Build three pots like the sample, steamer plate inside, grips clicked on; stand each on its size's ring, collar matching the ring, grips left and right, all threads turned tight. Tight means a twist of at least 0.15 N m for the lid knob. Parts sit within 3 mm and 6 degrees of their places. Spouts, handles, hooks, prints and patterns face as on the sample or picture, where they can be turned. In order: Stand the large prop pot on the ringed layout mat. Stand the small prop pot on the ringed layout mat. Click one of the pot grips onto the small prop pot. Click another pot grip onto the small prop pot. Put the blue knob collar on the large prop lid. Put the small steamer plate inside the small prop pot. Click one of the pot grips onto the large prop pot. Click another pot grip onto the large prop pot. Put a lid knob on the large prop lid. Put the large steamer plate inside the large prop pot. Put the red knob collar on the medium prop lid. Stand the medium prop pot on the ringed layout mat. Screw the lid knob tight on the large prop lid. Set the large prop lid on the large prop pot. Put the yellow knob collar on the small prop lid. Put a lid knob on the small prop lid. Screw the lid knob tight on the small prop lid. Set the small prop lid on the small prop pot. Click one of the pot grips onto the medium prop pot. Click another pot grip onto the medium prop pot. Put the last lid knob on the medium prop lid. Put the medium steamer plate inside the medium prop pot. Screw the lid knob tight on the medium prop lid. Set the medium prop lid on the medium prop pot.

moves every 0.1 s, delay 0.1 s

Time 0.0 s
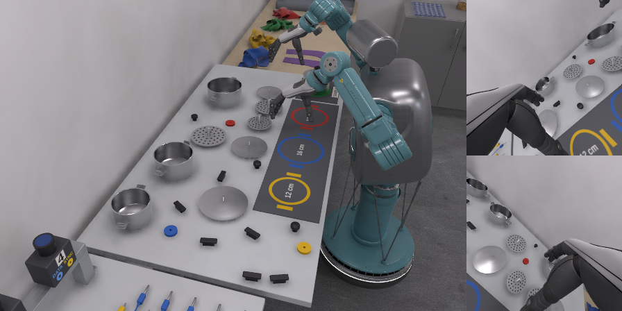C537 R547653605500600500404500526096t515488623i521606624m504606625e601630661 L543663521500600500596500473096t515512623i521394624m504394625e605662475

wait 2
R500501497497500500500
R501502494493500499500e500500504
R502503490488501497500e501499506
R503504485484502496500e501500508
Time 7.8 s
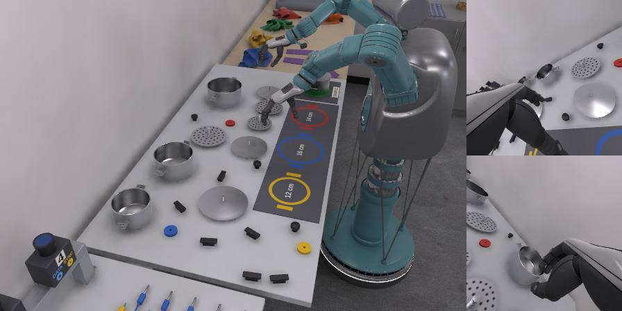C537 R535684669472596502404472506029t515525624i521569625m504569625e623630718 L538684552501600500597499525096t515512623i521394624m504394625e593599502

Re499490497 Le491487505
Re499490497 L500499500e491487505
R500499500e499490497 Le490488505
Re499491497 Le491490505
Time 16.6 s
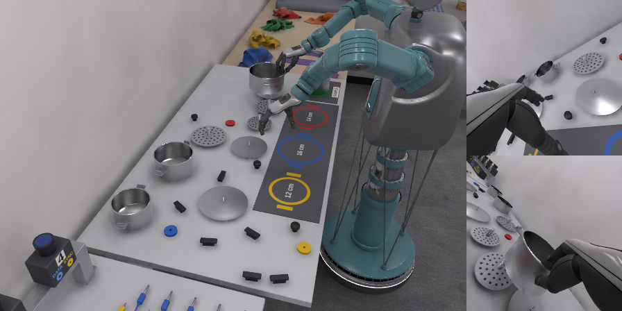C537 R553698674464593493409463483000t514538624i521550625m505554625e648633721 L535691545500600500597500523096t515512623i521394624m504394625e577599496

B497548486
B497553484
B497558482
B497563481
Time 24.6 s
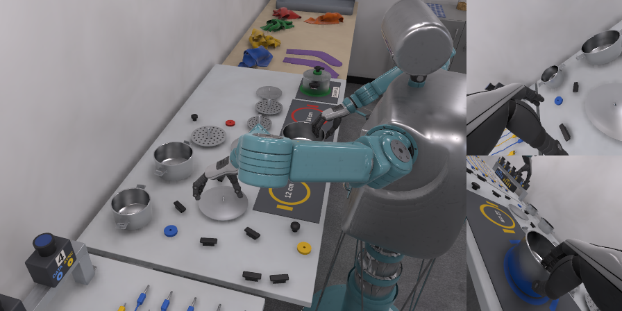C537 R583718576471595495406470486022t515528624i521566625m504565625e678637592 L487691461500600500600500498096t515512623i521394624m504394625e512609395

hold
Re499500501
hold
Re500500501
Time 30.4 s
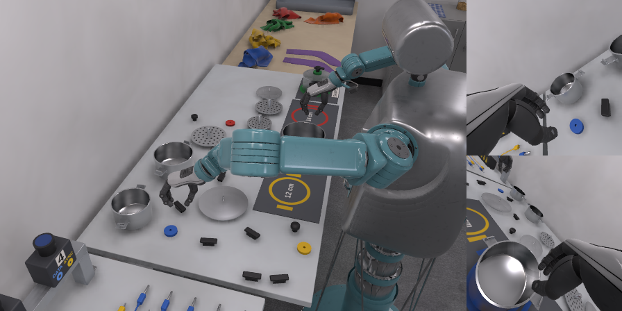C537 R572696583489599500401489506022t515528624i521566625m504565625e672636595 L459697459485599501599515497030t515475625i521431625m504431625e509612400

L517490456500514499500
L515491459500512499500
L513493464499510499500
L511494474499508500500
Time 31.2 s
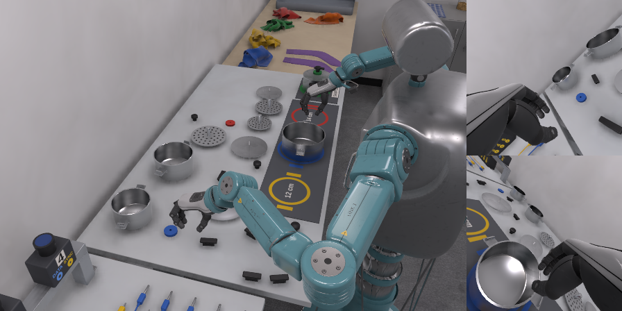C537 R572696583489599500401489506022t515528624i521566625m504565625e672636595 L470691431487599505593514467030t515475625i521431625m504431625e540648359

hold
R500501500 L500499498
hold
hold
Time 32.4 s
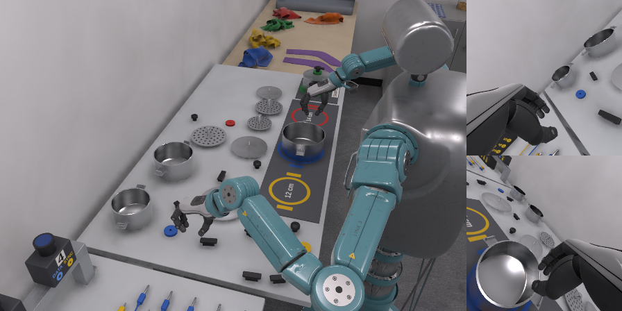C537 R572696583489599500401489506022t515528624i521566625m504565625e672636595 L471690428487599505592514464030t515475625i521431625m504431625e546665363

L497501505500499500500
L492503511501497501500
L485506521501493502500
L479510529501490502500
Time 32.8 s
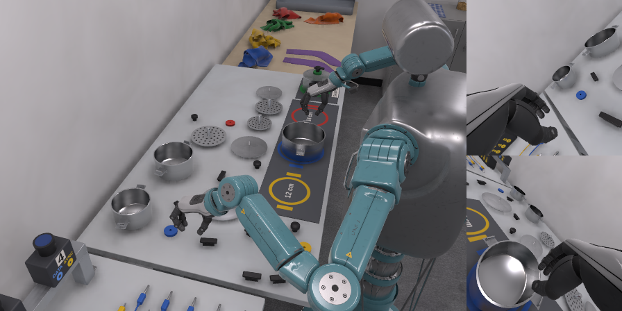C537 R573696583489599500401489506022t515528624i521566625m504565625e672636595 L470691430487599505593514466030t515475625i521431625m504431625e543664364

L473512537500487502500e467523541
L470514543501486502500
L469514548501486503500
L469514548500485503500
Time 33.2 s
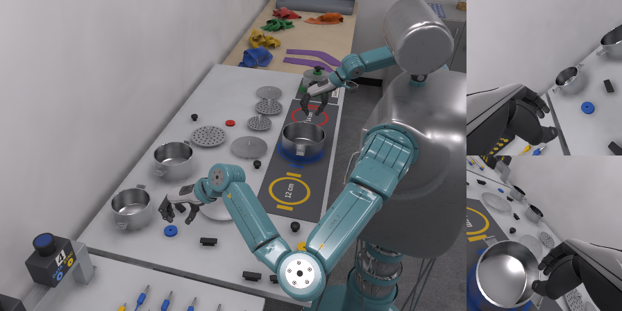C537 R572696583489599501401489506022t515528624i521566625m504565625e672636595 L459696444484599503597517483030t515475625i521431625m504431625e530672380

L469514547500485503500
L469515547500486504500
L469516546500486504500
L470515546500485503500
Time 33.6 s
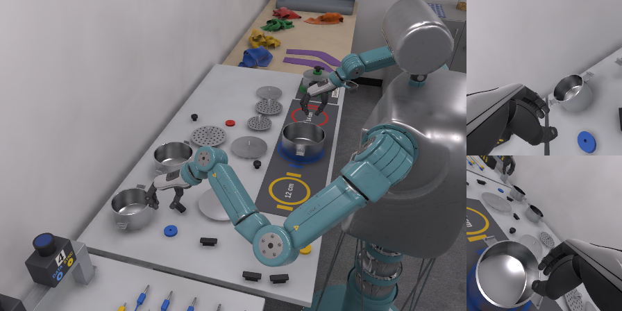C537 R572696583489599501401489506022t515528624i521566625m504565625e672636595 L446701464479598499598521504030t515475625i521431625m504431625e521680408

L472514542500487503500
L476512537500489503500
L483510526500492502500
L490507516500495501500
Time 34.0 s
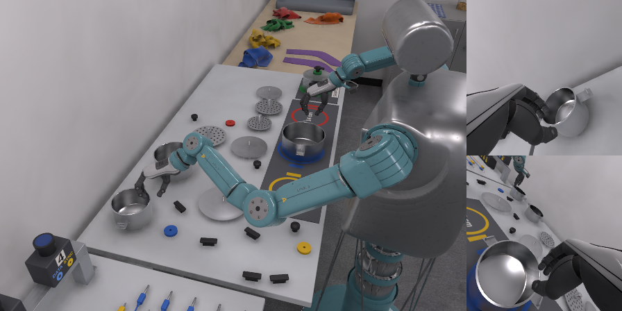C537 R572696583489599501401489506022t515528624i521566625m504565625e672636595 L434706481476597494594525522030t515475625i521430625m504431625e518676435

L496505507
hold
L500501500500500500500
hold
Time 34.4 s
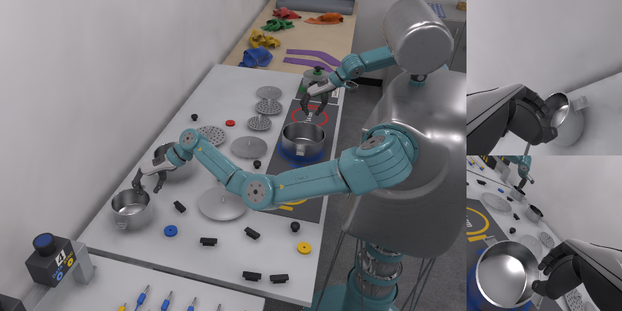C537 R572696583489599500401489506022t515528624i521566625m504565625e672636595 L431708486475597493593526526030t515475625i521430625m504431625e517672442

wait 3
L501505500
L501510500
L501517500
L500520500
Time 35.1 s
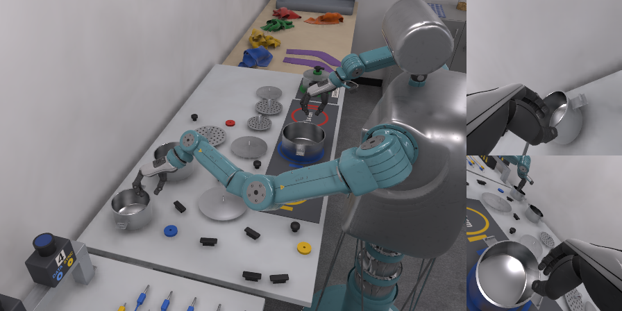C537 R572696583489599500401489506022t515528624i521566625m504565625e672636595 L431710486475597493593526526030t515475625i521430625m504431625e518673443

L500521500
L500519500
L501515501
L501511500
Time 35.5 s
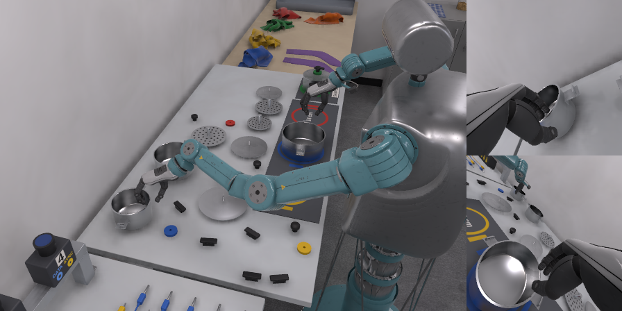C537 R572696583489599500401489506022t515528624i521566625m504565625e672636595 L431718486475597493593526527030t515475625i521430625m504431625e519674444

L500506500
hold
hold
hold
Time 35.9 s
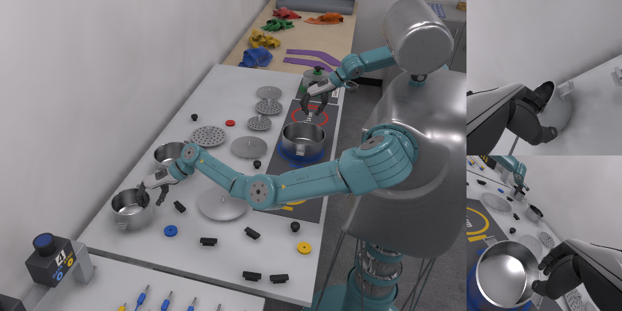C537 R572696583489599500401489506022t515528624i521566625m504565625e672636595 L431721486475597493593526526030t515475625i521430625m504431625e519674445

Lt500496500i500501500m500502500
Lt500494500i500504500m500505500
Lt500494500
Lt500495500i500504500m500505500
Lt500495500i500504500m500505500
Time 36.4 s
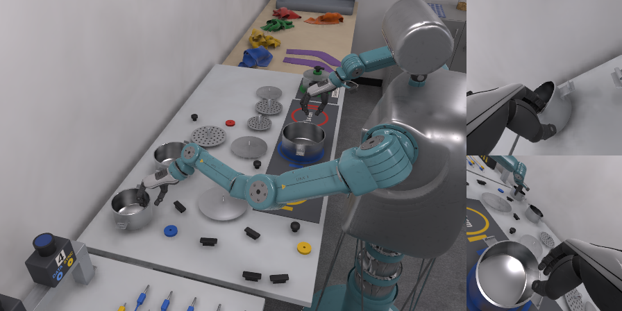C537 R572696583489599500401489506022t515528624i521566625m504565625e672636595 L431721486475597493593526526020t515470625i521434625m504435625e519674445

Lt500495500i500504500m500505500
Lt500495500i500504500m500505500
Lt500495500i500504500m500505500
Lt500495500i500504500m500505500
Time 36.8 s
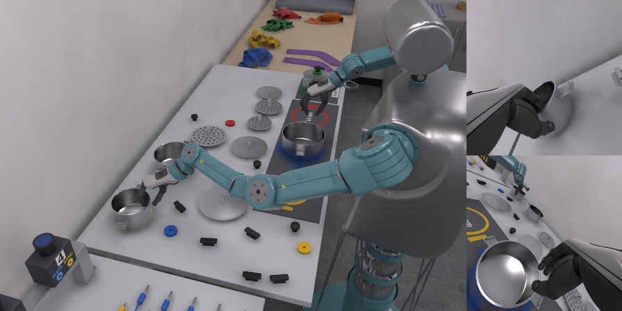C537 R572696583489599500401489506022t515528624i521566625m504565625e672636595 L431721486475597493593526526009t515464625i521439625m504442625e519674445

Lt500495500i500504500m500501500
Lt500495499i500504500
Lt500499499i500504500
Lt500498499i500501500m500501499
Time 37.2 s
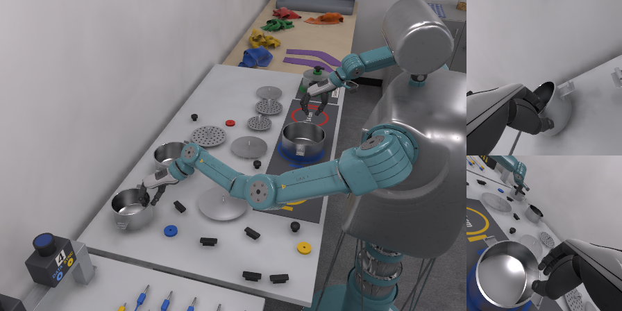C537 R572696583489599500401489506022t515528624i521566625m504565625e672636595 L431721486475597493593526526002t515460625i521443626m504442626e519674445

Lt501492498i500503499m500504499
Lt501485495i499507497m500505498
Lt502482493i499510496m500506497
Lm500507497
L500500500
Li500510496
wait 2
L500494500
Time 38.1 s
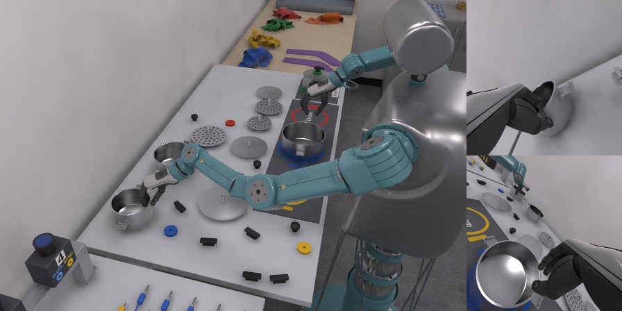C537 R572696583489599500401489506022t515528624i521566625m504565625e672636595 L431721486475597493593526526000t515458624i521444625m504444626e519674445

L501488500500501500500
L503483500500508500500e497505480
L507481500500515500500e498509469
L512481500500518500500e500511464
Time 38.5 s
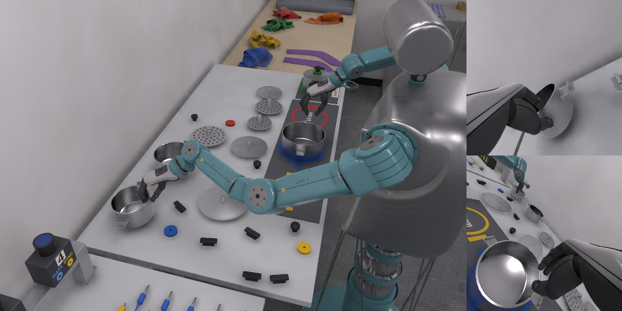C537 R572696583489599500401489506022t515528624i521566625m504565625e672636595 L432717486475597494595526519000t515458624i522444625m504443626e519675441

L517484500501519500500e502511465
L520488501500519500500e504509466
L520490501500519500500
L520492501500519500500
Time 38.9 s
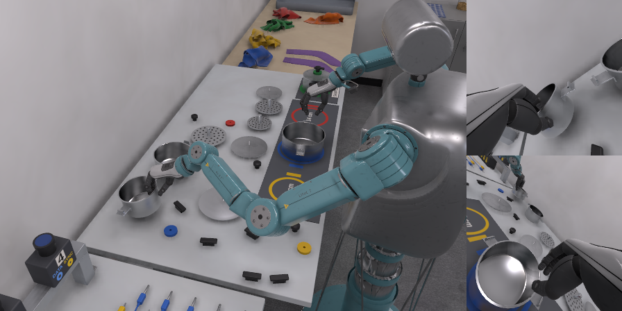C537 R572696583489599500401489506022t515528624i521566625m504565625e672636595 L439710486475597502596525493000t515458624i522444625m504443626e519680427

L521494501501519500500
L521495502501519500500
L521495502500519500500t501484494m501508496
L521495502500519501500
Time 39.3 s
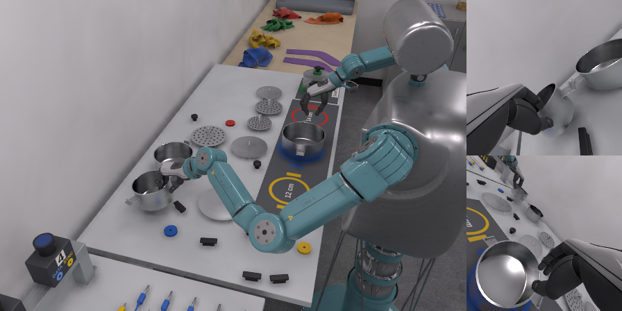C537 R572696583489599500401489506022t515528624i521566625m504565625e672636595 L448708487476597509591525467000t515458624i522444625m504443626e521681415

L522496502500519500500
L522497502501519500500
L521497502501519500500
L521498502500519500500
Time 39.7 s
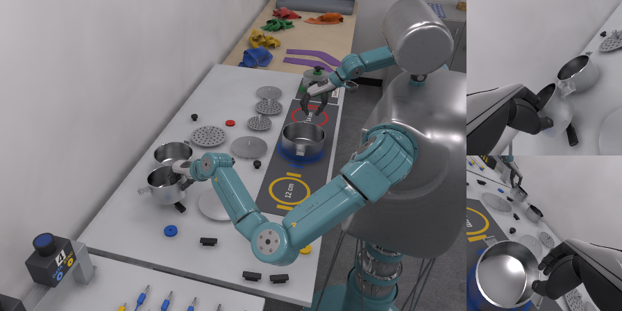C537 R572696583489599500401489506022t515528624i521566625m504565625e672636595 L458707488479597515578526443000t515458624i522444625m504443626e522679405

L521497502500519500500
L521498503501519500500
L521498503501519500500
L522499503500519500500
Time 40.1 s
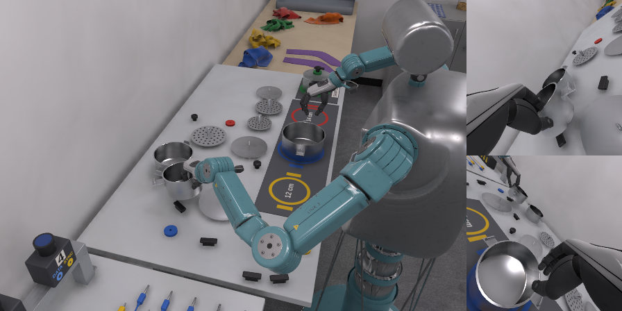C537 R572696583489599500401489506022t515528624i521566625m504565625e672636595 L467706490484597520559526424000t515458624i522444625m504443626e522676398

L521498503500519500500
L521499503501519499500
L521499503501519500500
L521500504500519500500
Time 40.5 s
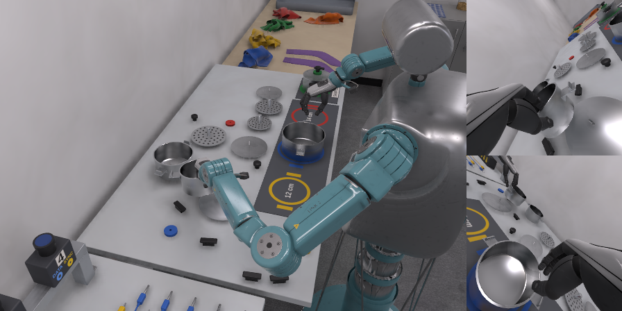C537 R572696583489599500401489506022t515528624i521566625m504565625e672636595 L476706491491597524536526410000t515458624i522444625m504443626e521672394

L521500504500519500500
L521500504500519500500
L521499505501519500500
L521500505501519499500
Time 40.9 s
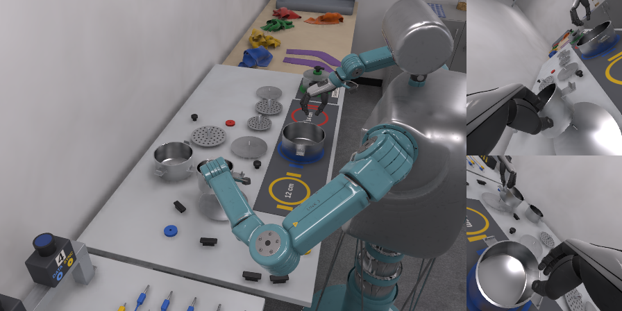C537 R572696583489599500401489506022t515528624i521566625m504565625e672636595 L485706493497597525510525404000t515458624i522444625m504443626e520670394

L521501505500519499500
L521501505500520500500e496500509
L521501506500520500500
L521501506500519500500
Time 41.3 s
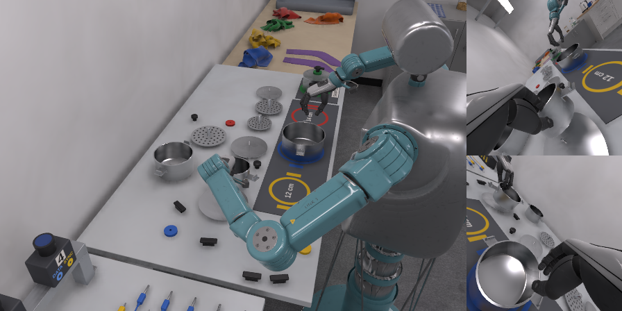C537 R572696583489599500401489506022t515528624i521566625m504565625e672636595 L494707495505597525482525405000t515458624i522444625m504443626e518671397

L520501506500519500500
L520502506501519500500
L520502506501519500500
L520502507500519500500
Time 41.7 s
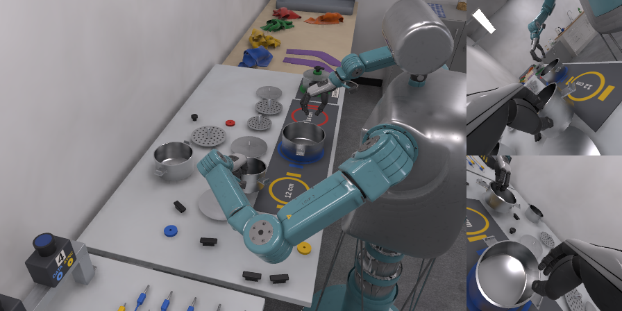C537 R572696583489599500401489506022t515528624i521566625m504565625e672636595 L503708497511597523457525413000t515458624i522444625m504443626e517672403

L521502508500519499500
L520502508500518499500
L520503508500518500500
L520503509500519500500t501485494i499511495m500509495
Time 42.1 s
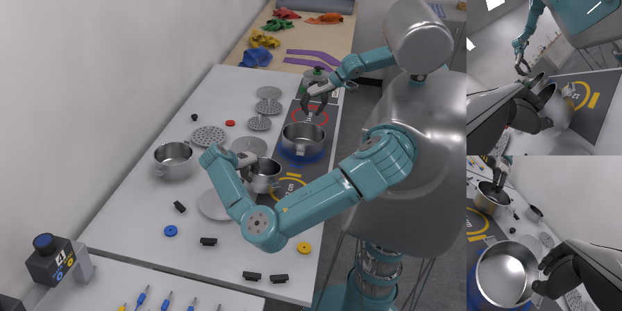C537 R572696583489599500401489506022t515528624i521566625m504565625e672636595 L512709500517597519435525428000t515458624i522444625m504443626e516673411

L520503510500519500500
L519504510500519499500
L519504510500519499500
L519504511500519500500
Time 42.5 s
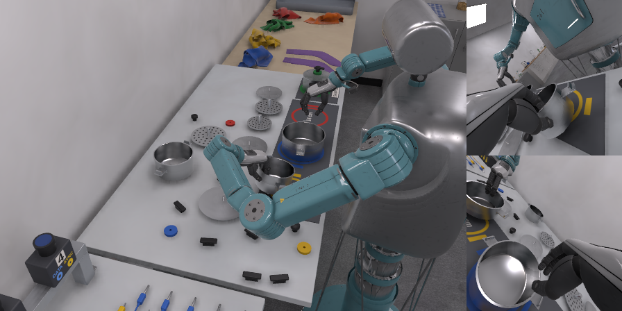C537 R572696583489599500401489506022t515528624i521566625m504565625e672636595 L521711504522597513418525449000t515458624i522444625m504444626e515674422

L518504512500519500500
L517505512500519500500
L517505512501518500500
L513504511501515500500
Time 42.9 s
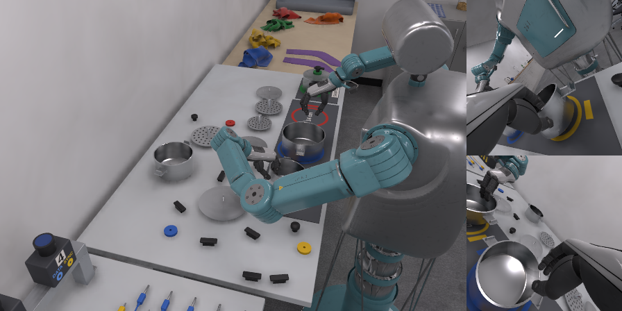C537 R572696583489599500401489506022t515528624i521566625m504565625e672636595 L528713509524597507407525474000t515458624i522444625m504444626e516674435

L509503508500510499500
L505501504500505499500
L502500501500502500500
hold
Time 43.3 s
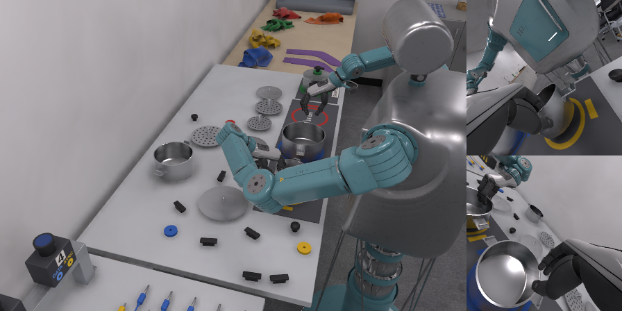C537 R572696583489599500401489506022t515528624i521566625m504565625e672636595 L532714511525597504404525486000t515458624i522444625m504444626e518673444

hold
hold
hold
L497502499501499495500
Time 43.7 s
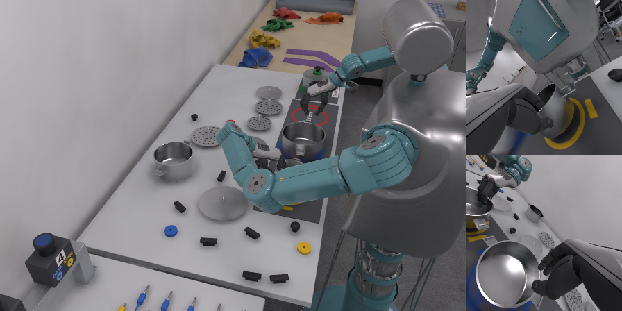C537 R572696583489599500401489506022t515528624i521566625m504565625e672636595 L532714511525597504404525487000t515458624i522444625m504444626e518673444

L496506498501498490500
L496510498501498490500
L497512499501499493500
L499511499
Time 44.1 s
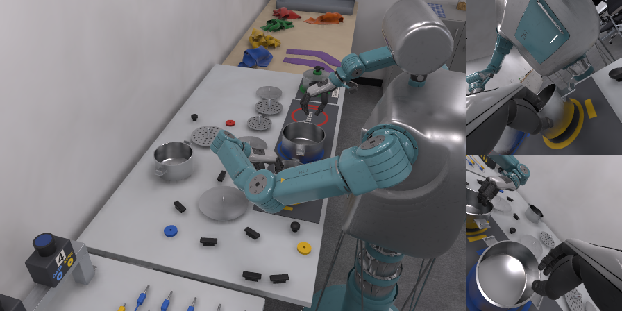C537 R572696583489599500401489506022t515528624i521566625m504565625e672636595 L531717511535593506408536485000t515458624i522444625m504444625e519674445

L500509500
L500505500
hold
hold
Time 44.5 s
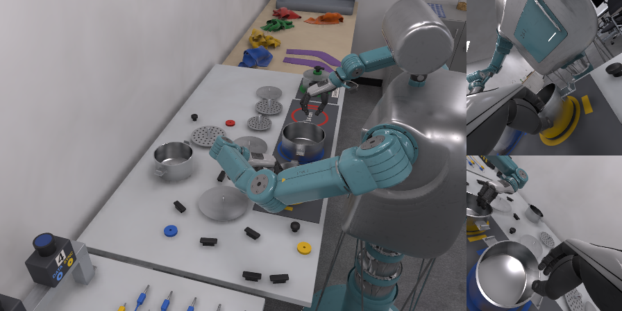C537 R572696583489599500401489506022t515528624i521566625m504565625e672636595 L531721511537593506408537485000t515458624i522444625m504444625e521675447

Lt500489496i499508497m501506497
Lt500496499i500503499m500502499
Lt500501500i500499500m500499500
Lt500501500i500499500m500499500
Lt500502500i500498500m500498500
Lt500502500i500498500m500498500
Lt500507500i500494500m500495500
Lt500511500i500491500m500493500
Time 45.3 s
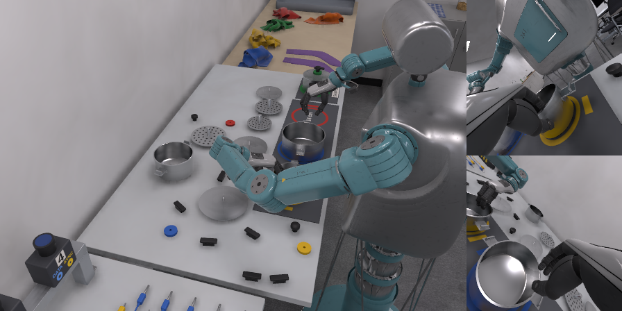C537 R572696583489599500401489506022t515528624i521566625m504565625e672636595 L531720511537593506408537485006t515462625i522441625m504440626e521675447

Li500494500
Lt500505500i500498501m500498500
hold
Li500501500
hold
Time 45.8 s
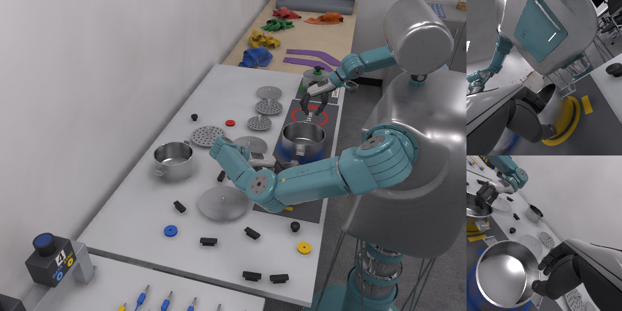C537 R572696583489599500401489506022t515528624i521566625m504565625e672636595 L531721511537593506408537485022t515472625i522435626m504435626e520675447

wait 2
R497501498 L500495500
R492502495 L500488500e494495496
R485503491 L499479500
R478505487500501501500e478516507 L498475498500498500500
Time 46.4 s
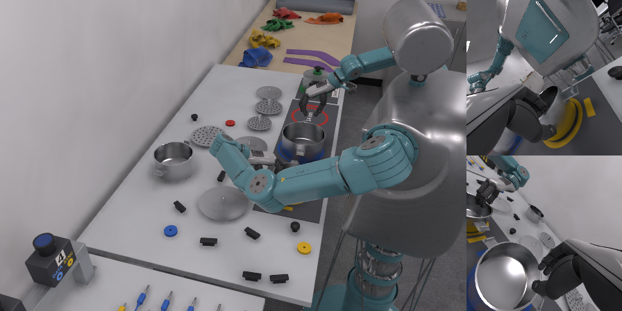C537 R570697582489599500401489506022t515528624i521566625m504565625e670638595 L531717511536593506408537485022t515472625i522435625m504435626e520674446

R470508483 L492479491500494501500
R465509479500502501500 L485487484499489502500
R462510477 L479495477499485502500
R462510477501502501500 L476500474499482502500
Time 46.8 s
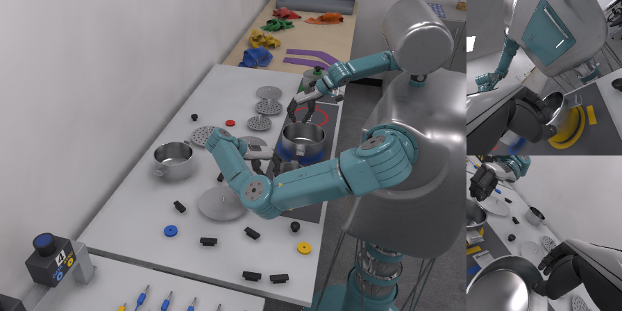C537 R557700574488599500401489508022t515528624i521566625m504565625e657647598 L526710507533594509410535474022t515472625i522435625m504435626e516673438

R462510477 L475502472499482502500
R462510477500502501500 L475503472499482502500
R461510477 L475504472499482502500
R461510477500501501500 L474504472499482502500
